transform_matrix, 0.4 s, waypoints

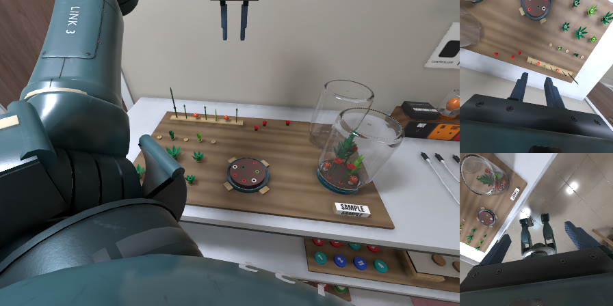R 408 -85 1273, 0 0 -100, 0 -100 0, 110. L 495 480 1161, 0 0 -100, -71 70 0, 34. Base. Head 47 44. Camera 85 60 1299, 49 52 -70, 73 -69 0
right matrix: 1.000 0.000 0.000 0.408 0.000 -1.000 0.000 -0.085 0.000 0.000 -1.000 1.273; gripper: 0.110
left matrix: -0.701 -0.713 -0.004 0.495 -0.713 0.701 0.002 0.480 0.001 0.004 -1.000 1.161; gripper: 0.034
base: 0.000 0.000 0.000
head: 0.816 0.770

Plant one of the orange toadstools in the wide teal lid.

right matrix: 1.000 0.000 0.000 0.408 0.000 -1.000 0.000 -0.085 0.000 0.000 -1.000 1.274
left matrix: -0.450 -0.893 0.004 0.513 -0.893 0.450 0.003 0.524 -0.004 -0.002 -1.000 1.003
